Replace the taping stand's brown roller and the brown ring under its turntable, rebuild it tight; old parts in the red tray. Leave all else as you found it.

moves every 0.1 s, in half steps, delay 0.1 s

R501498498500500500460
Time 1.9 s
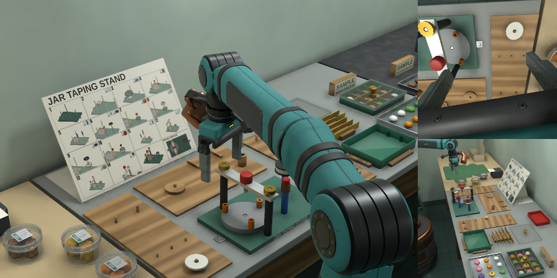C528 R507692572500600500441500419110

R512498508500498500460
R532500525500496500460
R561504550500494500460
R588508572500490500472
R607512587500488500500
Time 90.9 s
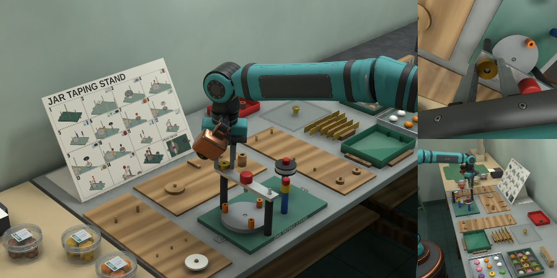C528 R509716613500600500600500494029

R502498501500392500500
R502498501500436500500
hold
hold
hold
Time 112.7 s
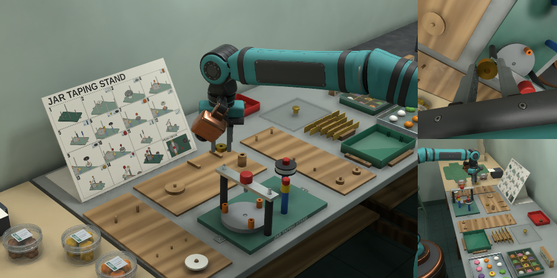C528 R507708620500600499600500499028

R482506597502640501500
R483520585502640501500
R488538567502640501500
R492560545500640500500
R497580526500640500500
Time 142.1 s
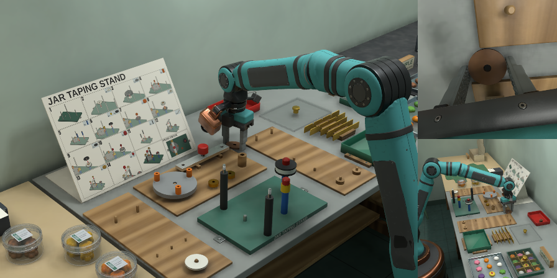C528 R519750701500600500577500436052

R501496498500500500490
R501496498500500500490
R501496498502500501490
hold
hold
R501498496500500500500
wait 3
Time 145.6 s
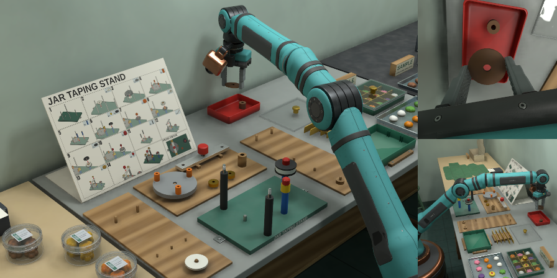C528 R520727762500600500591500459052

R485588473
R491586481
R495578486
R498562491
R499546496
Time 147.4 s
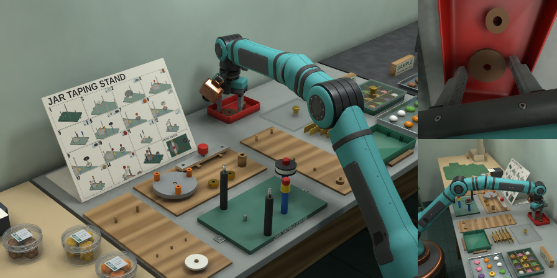C528 R517749758500600500591500459064

R501388496500518500500
R500360494500524500500
R499344481500528500500
R496344462500532500500
R492362423500536500500
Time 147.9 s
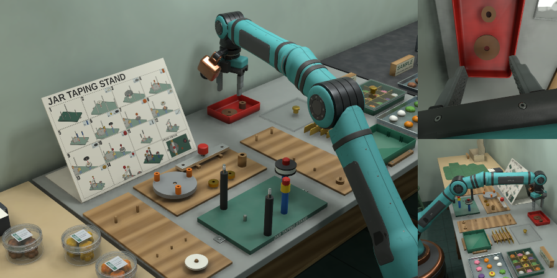C528 R517727757500600500585500447064

R487392389500536500500
R483430357500534500500
R483460340500532500507
R482482331500530500500
R482492329500530500500
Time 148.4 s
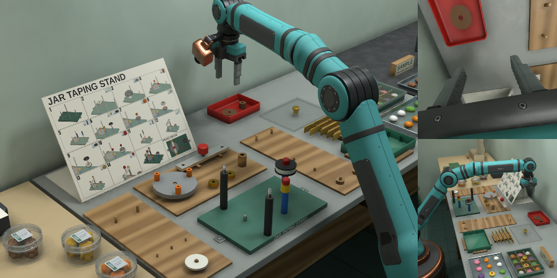C528 R514710734500600500570500429071

R481496327500530500500
R483496327500528500500
R481496327500528500500
R483496327500528500500
R480496329500528500500
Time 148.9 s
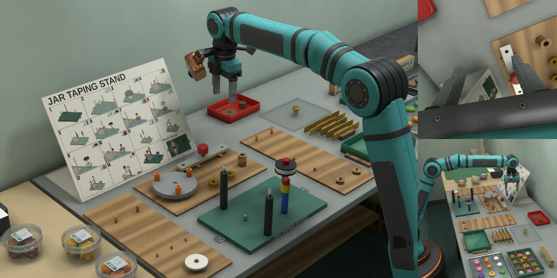C528 R511710701500600501554500416071

R481496327498528501500
R480496329498528501500
R483498327498530501500
R482498329500530500500
R482498329500528500500
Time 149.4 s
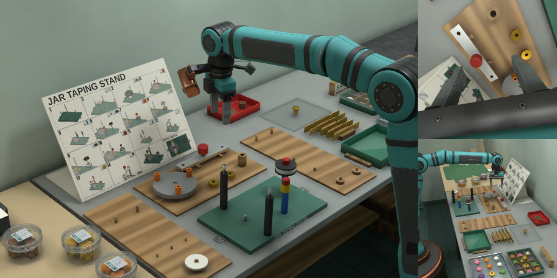C528 R508710671500600500539500408071

R480496329500528500500
R483496327499528502500
R483496327498528501500
R482498329498528501500
R482498329498528499500
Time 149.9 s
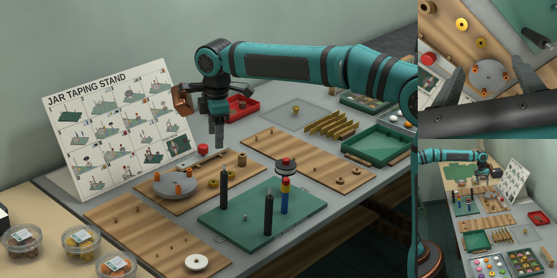C528 R504710634500600501518501402071

R482498331500530500500
R482496329500530500500
R482498329499530502500
R480498329498528501500
R480498329498528501500
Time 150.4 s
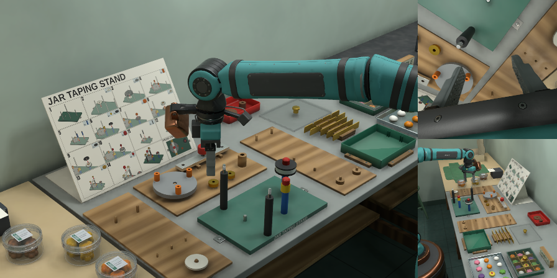C528 R500710600501600501498501400071

R482498329498528501500
R482502331498528501500
R483518336498532501500
R484542346498534499500
R486578378498534499500
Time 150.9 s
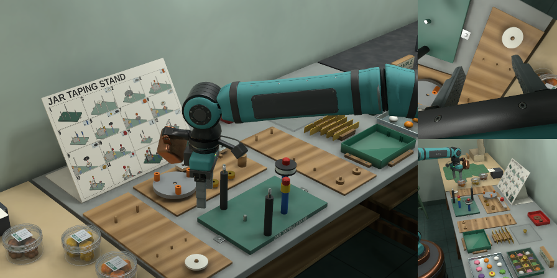C528 R497711568500600501478501402071

R490606414498532499500
R494610453498526499500
R498594477499520502500
R502558492499512502500
hold
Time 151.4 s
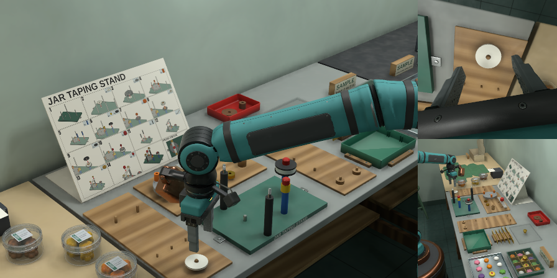C528 R495730554501600500460500408071

hold
hold
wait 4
R503498503
hold
hold
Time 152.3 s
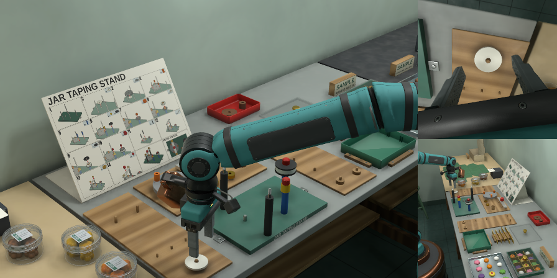C528 R495732554500600500459500409071

hold
hold
R495518505
R485536508
R483554510
R483558508
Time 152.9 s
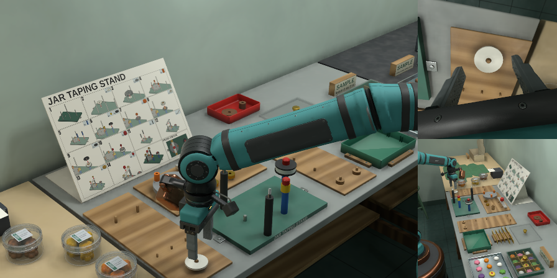C528 R494736555500600500459500409071

R493554504
R497544503
R499532502
R502518501
hold
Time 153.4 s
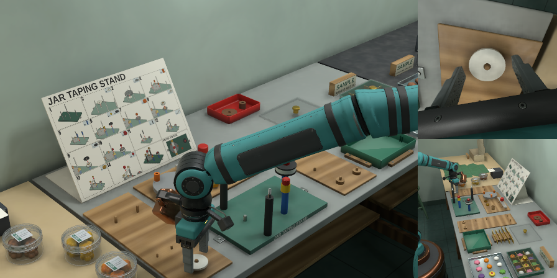C528 R492745555500600500459500409071

hold
R502498501
R502498501500500500460
R502498501500500500460
R502496501500500500460
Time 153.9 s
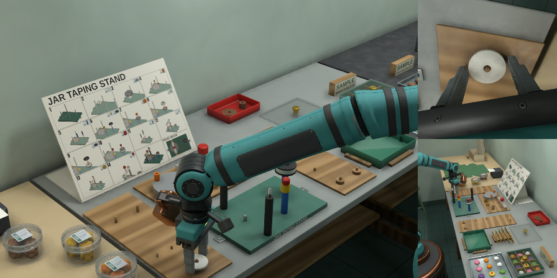C528 R492746555500600500459500409060

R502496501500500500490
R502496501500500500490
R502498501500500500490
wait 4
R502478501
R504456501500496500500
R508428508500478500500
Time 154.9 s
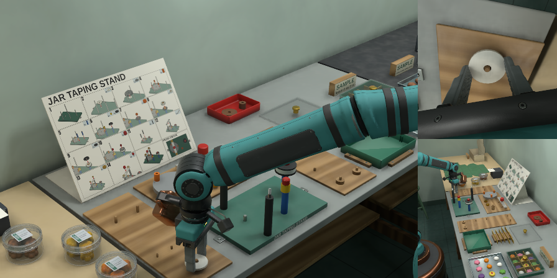C528 R492746555501600500459500409049

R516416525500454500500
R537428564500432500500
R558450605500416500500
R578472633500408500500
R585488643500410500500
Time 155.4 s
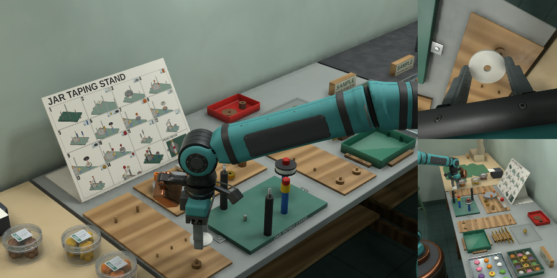C528 R495734561500600500482500402050

R587494631500428500500
R585498614500450500500
R583498597
R583502585
R574514570502496499500
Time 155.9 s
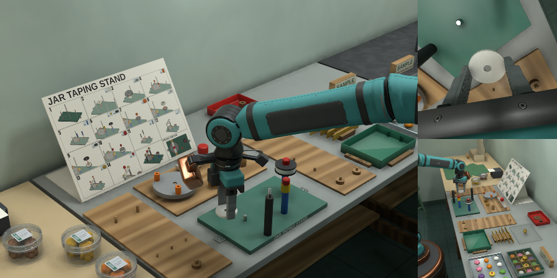C528 R512732588500600499533499406049

R560530556
R541546534
R520554518
R509542506
hold
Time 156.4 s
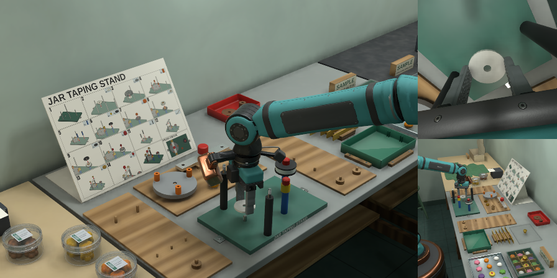C528 R522738599500600500535500406049

hold
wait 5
R501498498
hold
hold
R502508499
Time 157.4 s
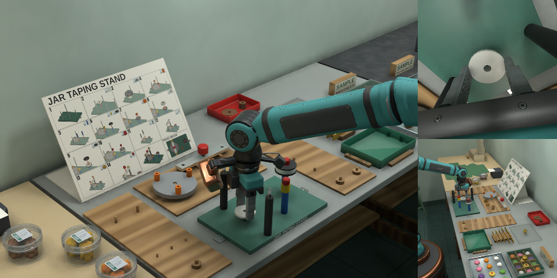C528 R522741599501600500535500406049

R502516499
R502522499
R502524501
R502524501
R502522501
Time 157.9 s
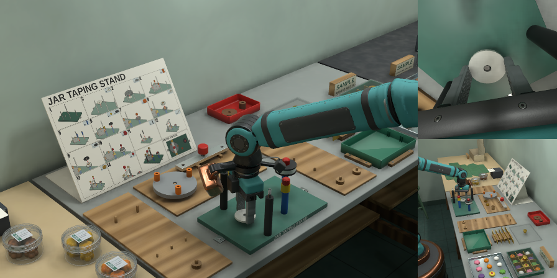C528 R523744599501600500535500406049

R502516499
hold
hold
hold
R501498498499500502515
hold
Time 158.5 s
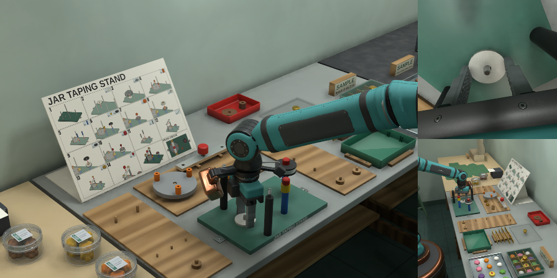C528 R523747599500600500535500406049

hold
R502498501
hold
hold
R502474501
R501448498
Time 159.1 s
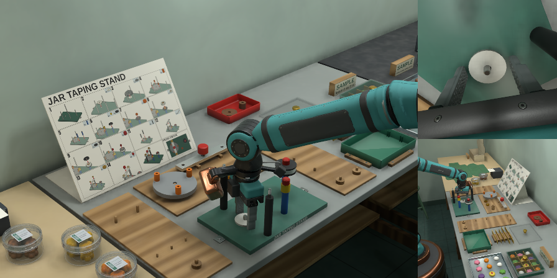C528 R523747599500600500535500406064

R499424498
R494416492
R473426476500494500500
R451444460500490500500
R422466460501484498500
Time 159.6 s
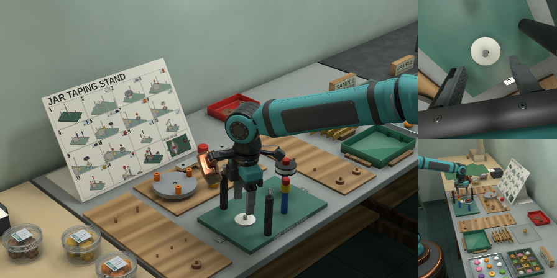C528 R521734597500600500536500407064

R398482479500480500500
R385494519500476500500
R382498559500476500500
R384500591500476500500
R386500608500476500540
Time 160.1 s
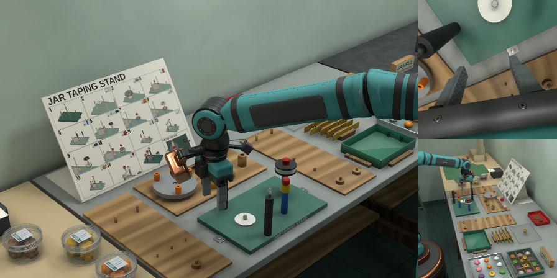C528 R500731598500600500549500413064

R387500612499476502540
R389500613499476502532
R391500611499478502500
R399500603502480501500
R419506586502482501500
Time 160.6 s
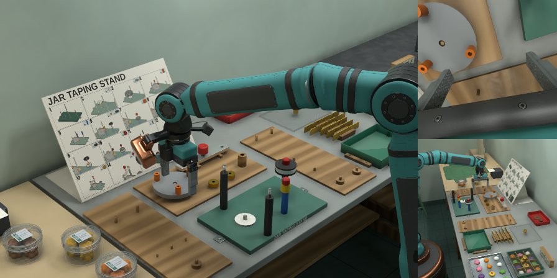C528 R480731617500600499561499421110

R441510563502486501500
R466508534
R483504516
hold
hold
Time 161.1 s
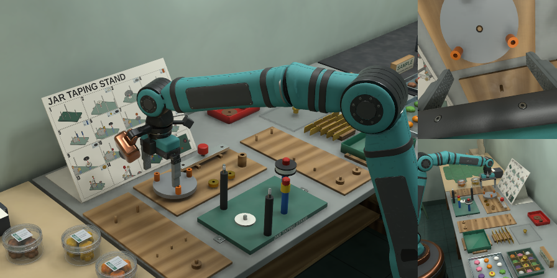C528 R468733629500600500568500427110

R502498501
hold
R502500501
R502514501
R504532501
R506546502
R507548504
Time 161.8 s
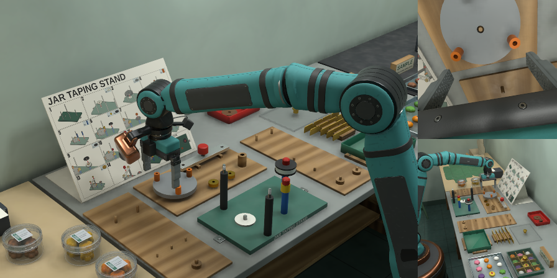C528 R467735629500600500568500427110

R512538508
R515522512
R519510515
R521502516
R515500512
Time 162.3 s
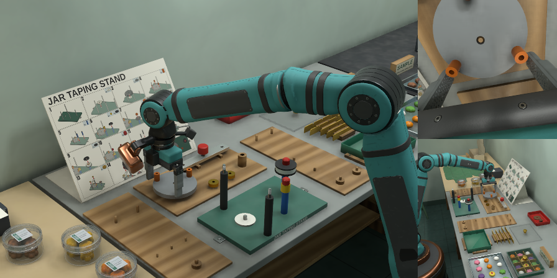C528 R469742631500600500568500427110

R511498507
hold
hold
R502498501500500500493
hold
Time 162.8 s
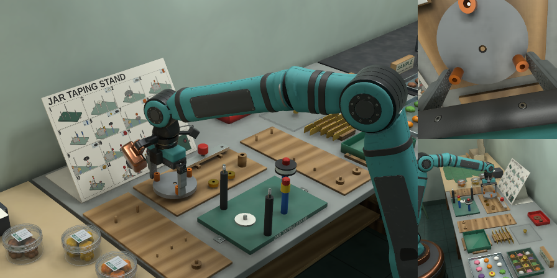C528 R471743633500600500568500427110

hold
hold
hold
hold
R502482501500500500494
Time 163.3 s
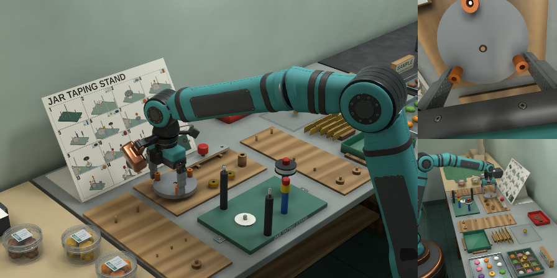C528 R471743633500600500568500427105

R502466499
R502452499
R505448491
R506458471500500500504
R509470444
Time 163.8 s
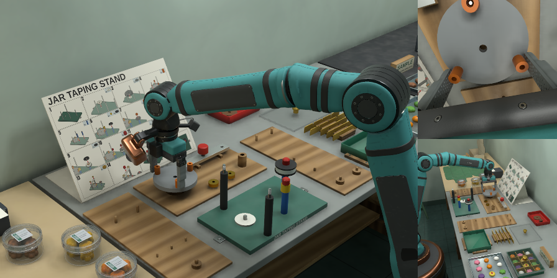C528 R471736632500600500568500427105

R513480412
R520488389
R528494375
R538496369
R549496372
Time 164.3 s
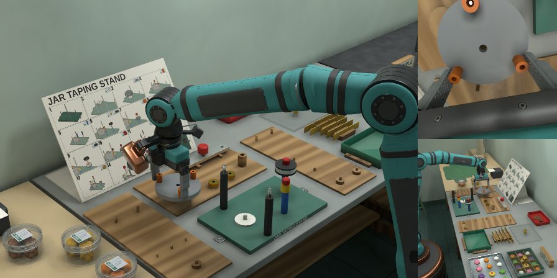C528 R475734614500600500568500427105

R560496378
R573496385
R583496392
R593496401
R600496413
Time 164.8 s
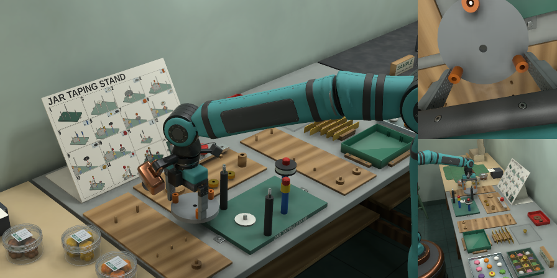C528 R487734591500600500568500427105

R600496444
R596496481
R589498516
R580498540500498500500
R574498555
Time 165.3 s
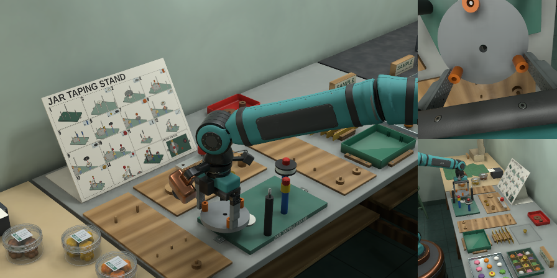C528 R506734584500600500568500427105

R569500558
R555510548
R541522534
R524522519
hold
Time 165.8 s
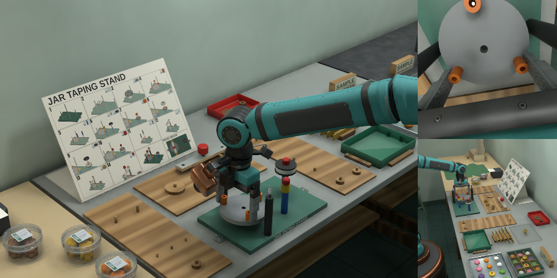C528 R516735593500600500569500427105

hold
hold
hold
R502506501
R501516502
R501524502
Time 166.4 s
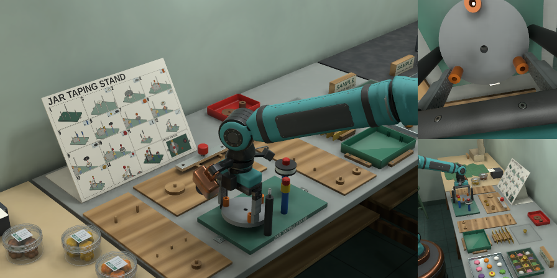C528 R518738594500600500569500427105

R501524502
R502516501
hold
hold
hold
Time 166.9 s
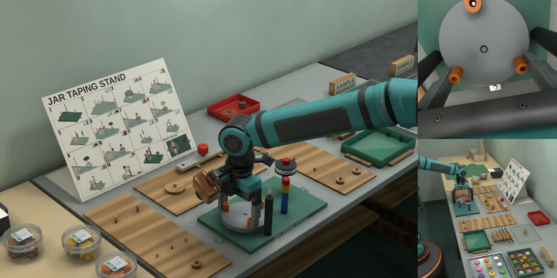C528 R518742595500600500569500427105

R502500501500500500510
hold
hold
R501498498
hold
hold
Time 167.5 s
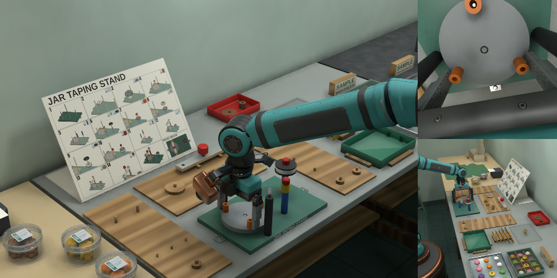C528 R518742595500600500569500427110

R489498489
R479492480
R475474477
R481448480
R489418487
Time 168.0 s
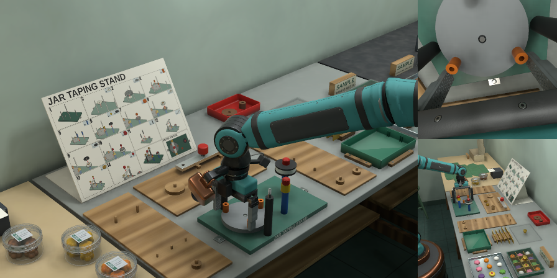C528 R515741592500600500569500427110

R498394493
R500370500
R501358511500502500460
R498374547500502500460
R492406589500500500460
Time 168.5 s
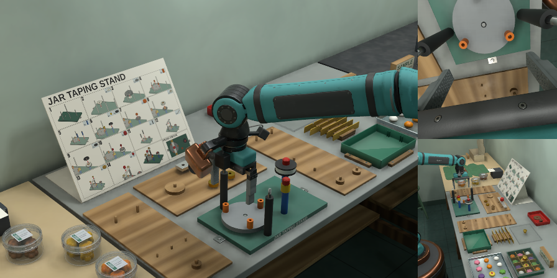C528 R514721591500600500569500427110

R488446629
R485474653500500500460
R487490662500500500461
R488496667
R487500669
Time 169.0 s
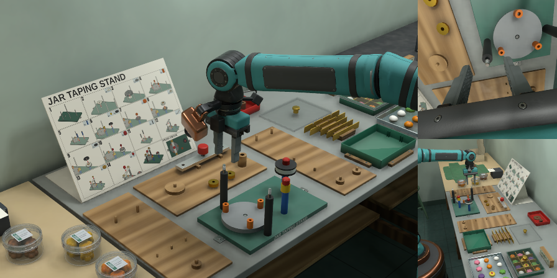C528 R511709614500600499568500427048

R485500670
R485500670
R485500668
R485504668
R486510666
